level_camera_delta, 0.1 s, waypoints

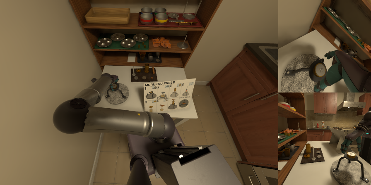R -227 667 490, 0 100 0, -6 0 100, 96, tips 15 -12 123, 23 105 124, 6 106 125, -10 40 66, -21 39 60. Base. Camera 834, 0 85 52, 100 0 0

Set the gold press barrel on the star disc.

R522488522500500500481t500513501i500483501m500487500r500500499l500500500
